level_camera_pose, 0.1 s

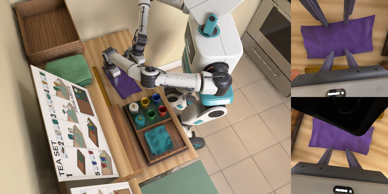R -66 1202 857, -26 95 -17, -53 1 85, 54. L -166 1213 798, 0 100 0, 54 0 -84, 45. Base. Camera 1230, 2 87 49, 100 -3 0
R483801464474595483447501585054 L459803449500600500554500416045 B500500500

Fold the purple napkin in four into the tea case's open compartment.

R482801464475595483447501585056 L458803449500600500554500416054
